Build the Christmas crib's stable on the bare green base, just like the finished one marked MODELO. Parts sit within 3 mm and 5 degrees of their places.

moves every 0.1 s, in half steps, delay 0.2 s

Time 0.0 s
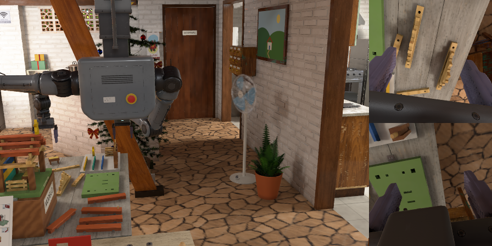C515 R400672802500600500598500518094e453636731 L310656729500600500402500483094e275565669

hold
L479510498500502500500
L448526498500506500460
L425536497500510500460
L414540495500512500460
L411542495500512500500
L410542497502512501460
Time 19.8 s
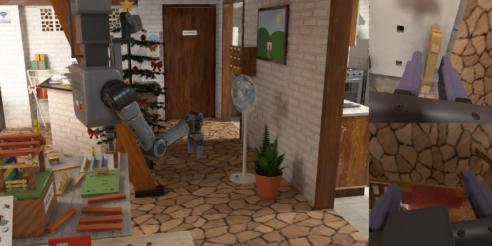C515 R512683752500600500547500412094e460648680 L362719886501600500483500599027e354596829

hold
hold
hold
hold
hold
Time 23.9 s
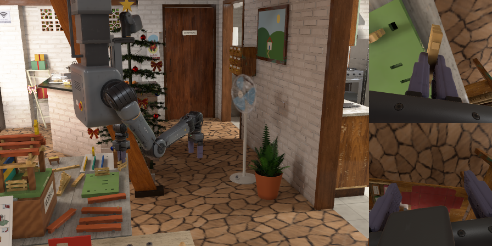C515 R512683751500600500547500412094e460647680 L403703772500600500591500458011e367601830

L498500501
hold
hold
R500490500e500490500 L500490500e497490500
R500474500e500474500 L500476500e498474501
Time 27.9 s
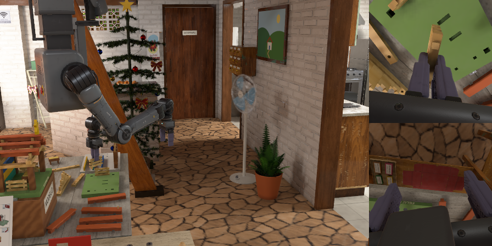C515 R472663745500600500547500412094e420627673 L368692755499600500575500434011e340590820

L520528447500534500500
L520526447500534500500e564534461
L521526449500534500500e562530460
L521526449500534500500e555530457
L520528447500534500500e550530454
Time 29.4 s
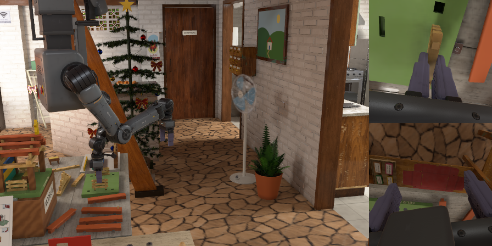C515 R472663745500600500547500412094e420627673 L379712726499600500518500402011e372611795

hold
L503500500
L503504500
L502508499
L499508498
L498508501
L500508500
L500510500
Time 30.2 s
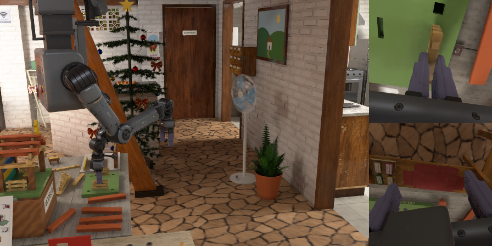C515 R472663745500600500547500412094e420627673 L379714726499600500518500402011e372612795

L500510500
L500508500
hold
hold
L500502500500500500513
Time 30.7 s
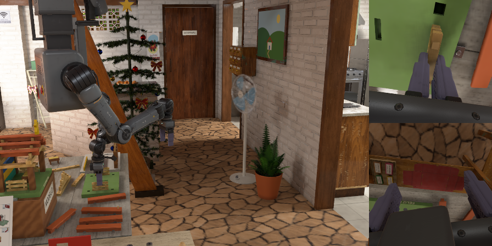C515 R472663745500600500547500412094e420627673 L379716726500600500518500402011e371612795

hold
hold
hold
L501492502
L500462507
L500430520
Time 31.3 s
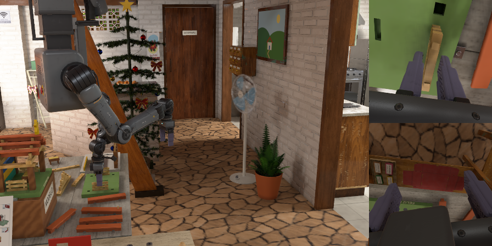C515 R472663745500600500547500412094e420627673 L379717726500600500518500402024e371612794

L500424546
L498434570501500502515
L497454591
L497472601
L496482606e425436563
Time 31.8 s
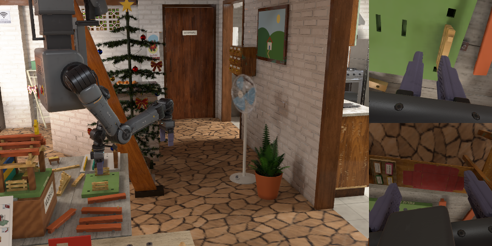C515 R472663745500600500547500412094e420627673 L379701735500600500518500402024e368603805

L498486605e423436554
L498486605e420440544
L498486605e420446534
L496486604e424450526
L498484605e431454518
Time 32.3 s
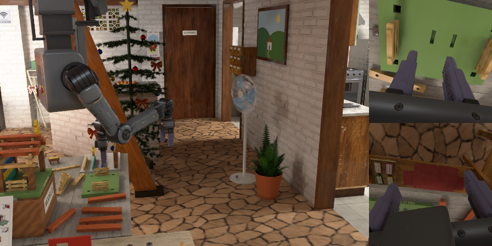C515 R472663745500600500547500412094e420627673 L378695764499600500518501402039e348585821

L498486605e437462510
L496486604e444468505
L498486605e452470504
L498486605e461474502
L496486604500500500500e470478500
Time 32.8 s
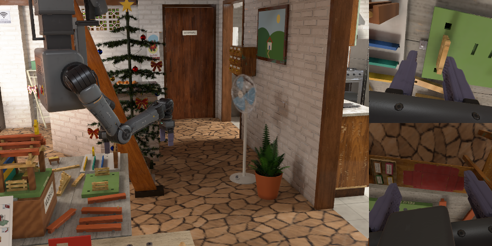C515 R472663745500600500547500412094e420627673 L377691794499600500518500402039e329574825

L499486604
L498486605
L498484605
L498484605
L499486604
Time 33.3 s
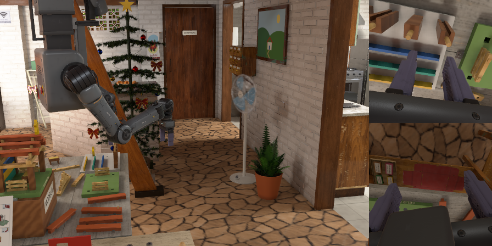C515 R472663745500600500547500412094e420627673 L376687823499600500518500402039e321568825

L498486602
L497490601
L498512582
L500534556
L500528526
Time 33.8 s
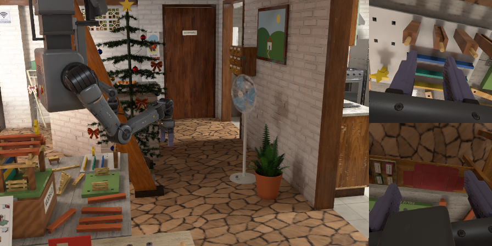C515 R472663745500600500547500412094e420627673 L376683852499600500518500402039e324568826

hold
L498500501
hold
L500508500
L500540500
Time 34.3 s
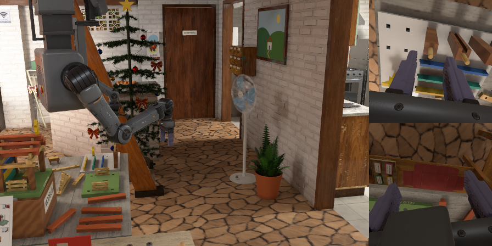C515 R472663745500600500547500412094e420627673 L376688860499600500518500402039e330571825

L499572498
L498572497
L500554500e528528491
L501528502e515512493
Le503502498
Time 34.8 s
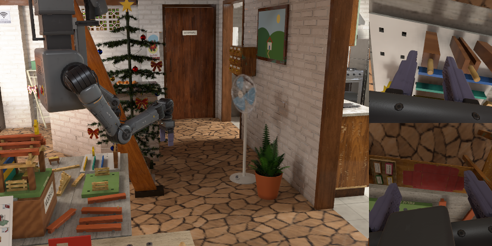C515 R472663745500600500547500412094e420627673 L375700860499600500518500402039e336578824

hold
L499500498499500498461
hold
L498500501
hold
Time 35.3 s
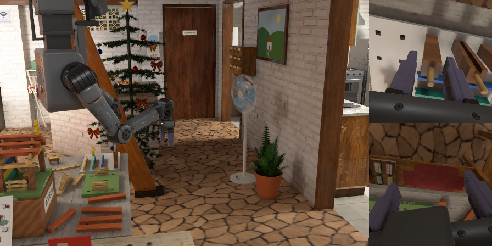C515 R472663745500600500547500412094e420627673 L375704860500600500518500402039e338580824

hold
hold
hold
hold
L500484500
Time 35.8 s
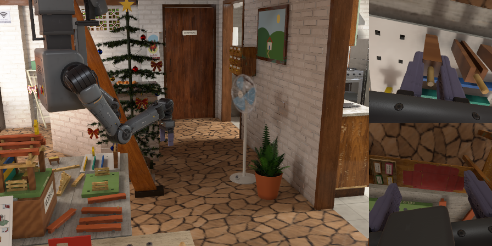C515 R472663745500600500547500412094e420627673 L375704860500600500518500402023e338580824

L500464500
L501440502
L500420500
L498406494
L496400488
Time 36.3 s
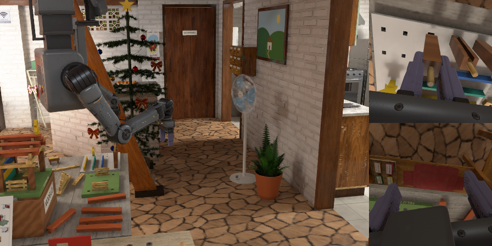C515 R472663745500600500547500412094e420627673 L375693860500600500518500402023e334575825

L493402475
L488408459
L481428439
L476450420
L474472407
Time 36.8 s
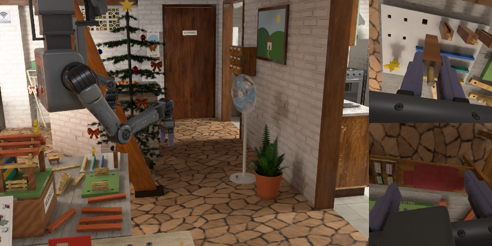C515 R472663745500600500547500412094e420627673 L373667853500600500518500402023e317563825

L474490401
L485498398
L495500395
L509500397
L520500399
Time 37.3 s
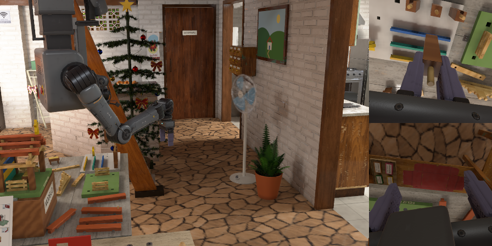C515 R472663745500600500547500412094e420627673 L367662826500600500518500402023e302561821

L532502404
L542504407e575502523
L549516412
L550532421
L540558431
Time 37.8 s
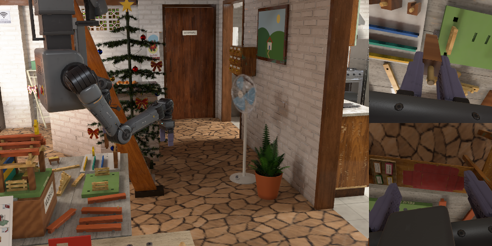C515 R472663745500600500547500412094e420627673 L376663799500600500518500402023e312562824

L531578448500500500500
L520590467
L513596480
L507590490
L502578496e529536488
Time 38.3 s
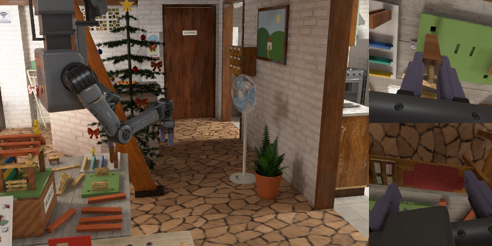C515 R472663745500600500547500412094e420628673 L385683784499600500518500402023e337571825

L501548502
L501518502
L498504501
hold
L501500502
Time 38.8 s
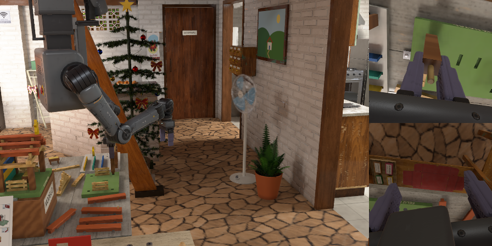C515 R472663745500600500547500412094e420627673 L385697783500600500518500402023e344579823

hold
hold
L500502500
L498504501
L497506500
L499508498
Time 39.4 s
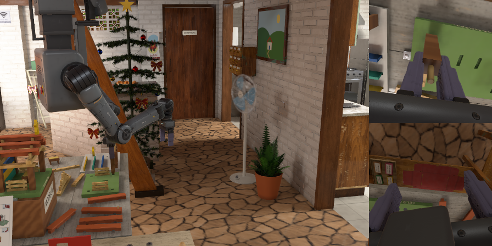C515 R472663745500600500547500412094e420627673 L385697783500600500518500402023e344580823

L502510499
L500508500
L498508501
L498508501
L500508500
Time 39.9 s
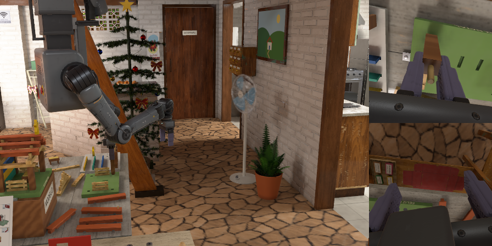C515 R472663745500600500547500412094e420627673 L385699783500600500518500402023e344581823

L500508500
hold
L500504500
hold
hold
L500500500
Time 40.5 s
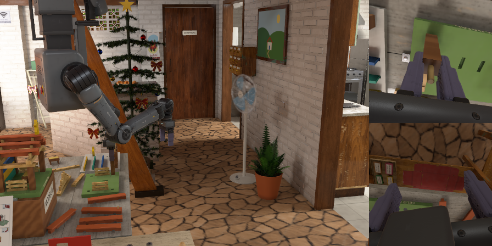C515 R472663745500600500547500412094e420627673 L385701783500600500518500402023e345582822

hold
hold
hold
L500500500500500500513
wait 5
L500486500
L502454499
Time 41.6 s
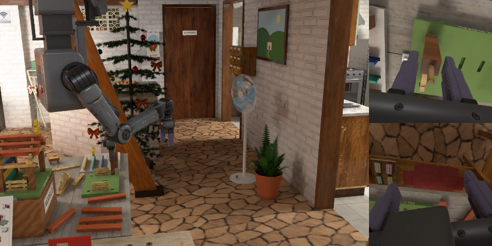C515 R472663745500600500547500412094e420627673 L385701783500600500518500402036e344582822

L501430512
L496428541
L491444567501500502503
L491468587
L492486597
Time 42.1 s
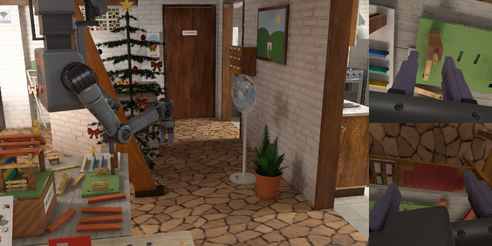C515 R472663745500600500547500412094e420627673 L385688787500600500518500402036e338574825

L491492603
L491492603e466478501
L491492603e480482500
L491502593500500500500
L492526572
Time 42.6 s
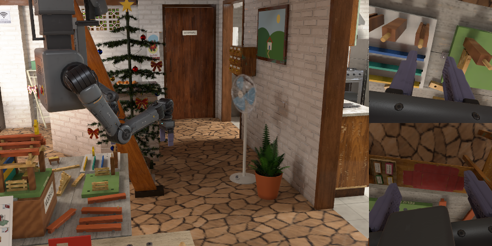C515 R472663745500600500547500412094e420627673 L382683814500600500518500402039e326568826

L495538546
L499524521
hold
hold
hold
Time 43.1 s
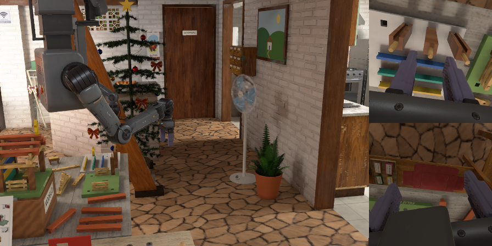C515 R472663745500600500547500412094e420627673 L381688831499600500518500402039e326569826

L502538499
L499576498
L499576496
L499552498
L498526501
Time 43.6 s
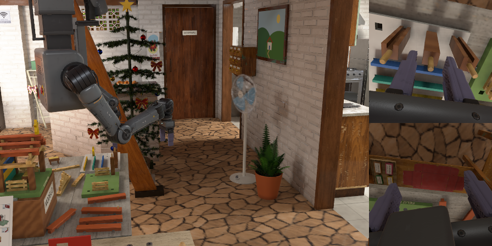C515 R472663745500600500547500412094e420627673 L381698830499600500518500402039e330572825

hold
hold
L501500502500500500461
hold
hold
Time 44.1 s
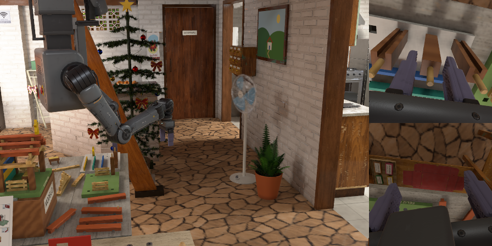C515 R472663745500600500547500412094e420627673 L381703830500600500518500402039e333576825

hold
hold
hold
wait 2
L500482500
L500462500
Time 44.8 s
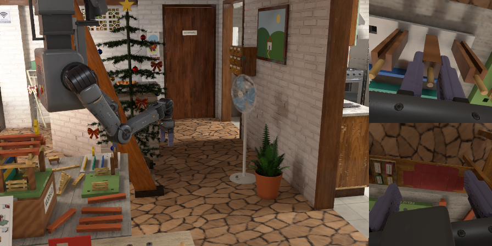C515 R472663745500600500547500412094e420627673 L381704830499600500518500402023e334576825

L500436500
L502412499
L501398494
L500398487e457458500
L503400475e463464498
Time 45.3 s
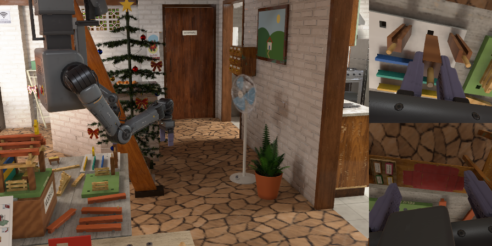C515 R472663745500600500547500412094e420627673 L381687830500600500518500402023e326570825

L507402460e468472497
L509412443e480480497
L511426429e493484500
L511442413e510488503
L514456403e525490506
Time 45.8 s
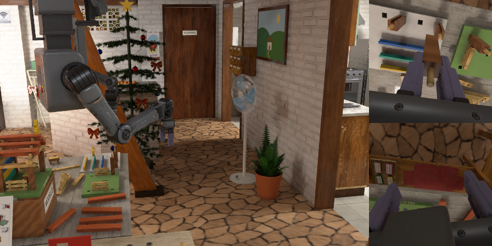C515 R472663745500600500547500412094e420627673 L382660819500600501518501402023e316561825

L515470398e543494507
L515482395e562496508
L515492392e573500507
Re502500499 L515498392e590492502
Re503500500 L515500392e606484497
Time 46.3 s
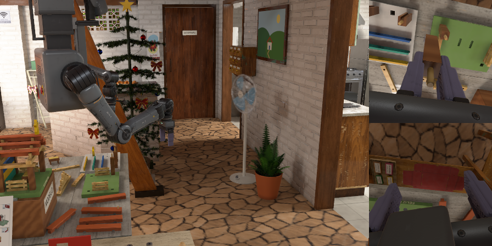C515 R472663745500600500547500412094e420627673 L386651792500600501518501402023e325559826

Re503500498 L515498395e620480486
L514504393e629484474
Re496500501 L515512395e634498460
L515524398e629520448
L514536401e621538437
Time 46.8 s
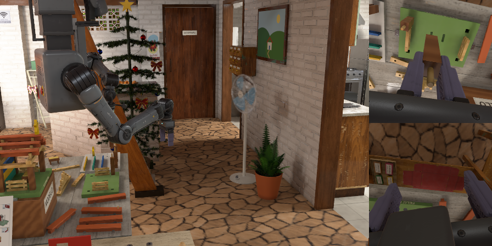C515 R472664745500600500547500412094e421628672 L390652762499600501518501402023e357555823

L512554410e603552434
L511566419e584560433
L510580434
L508590448
L505596464
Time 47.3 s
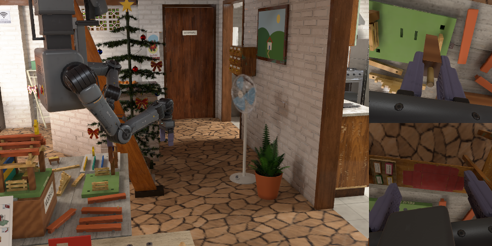C515 R472663745500600500547500412094e420627673 L394666737499600500518500402023e388566806

L503600478e492582476
L501594489
L499580496
L501550502
L501520502
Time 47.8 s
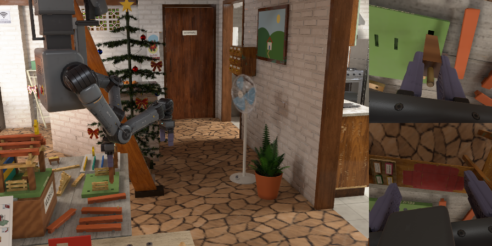C515 R472663745500600500547500412094e420627673 L395692729499600500518501402023e392588795

hold
hold
hold
L501502502
L501508502
L498510501
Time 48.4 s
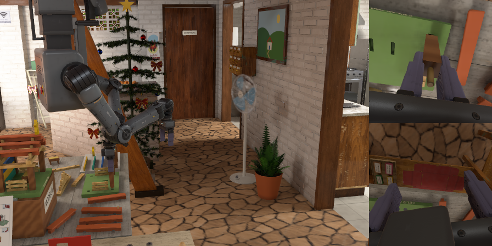C515 R472663745500600500547500412094e420627673 L395697729500600500518500402023e390592794

L498508501
L500508500
L502510499
L500510500
L500510500
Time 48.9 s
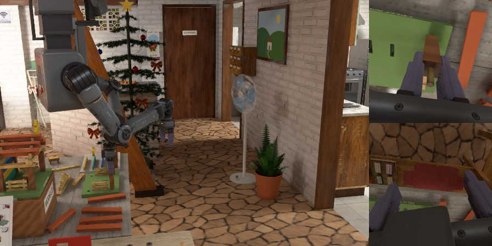C515 R472663745500600500547500412094e420627673 L395700729500600500518500402023e390593794

L500510500
L500510500
L500506500
hold
hold
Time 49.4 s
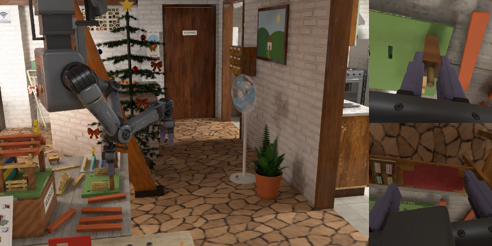C515 R472663745500600500547500412094e420627673 L395702729499600500518500402023e389595794

L500500500
hold
hold
hold
L500500500500500500513
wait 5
L500486500
L500450500
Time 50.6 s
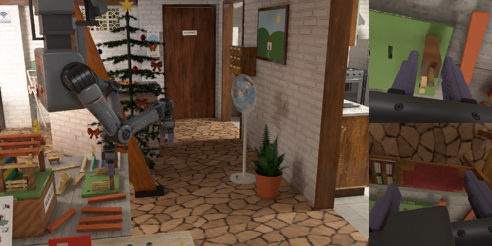C515 R472663745500600500547500412094e420627673 L395702729500600500518500402036e389595794

L499422508
L498414530
L493426556
L488458583
L486486599500500500503e419458575
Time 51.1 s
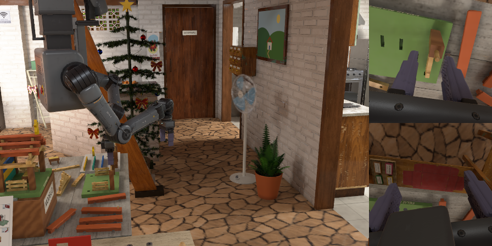C515 R472663745500600500547500412094e420627673 L395685733500600500518500402036e389586799

L483502606e408460571
L485508608
L487510608
L486510607
L486510607e399488530
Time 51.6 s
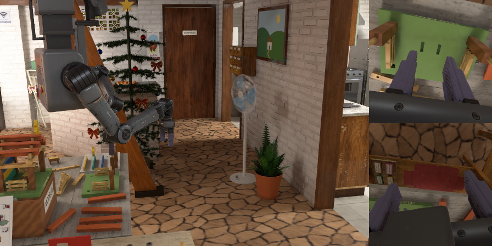C515 R472663745500600500547500412094e420627673 L391683761500600500518500402039e367575818

L486510607e405494520
L483510606e421488513
L485510605
L488510605
L486508604
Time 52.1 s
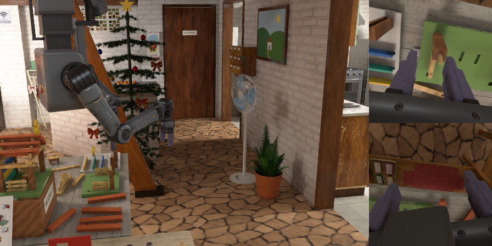C515 R472663745500600500547500412094e420627673 L387686791500600500518500402039e341570825

L489506594
L490506573
L495504536
hold
hold
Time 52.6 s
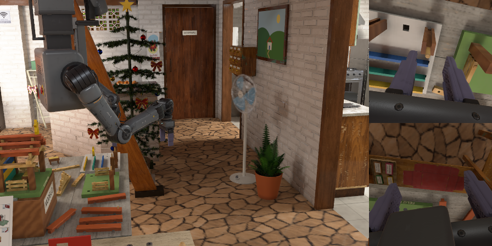C515 R472663745500600500547500412094e420627673 L383688816500600500518500402039e330568826

hold
L500540500
L499576498
L499574496
L499552498
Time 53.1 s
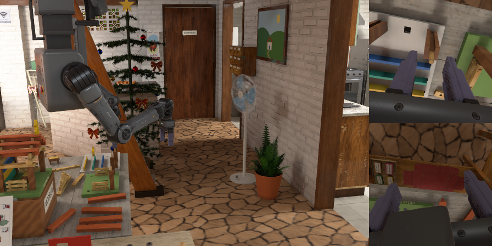C515 R472663745500600500547500412094e420627673 L383694816500600500518500402039e332569826

L498528501
hold
hold
L500498500500500500461
hold
hold
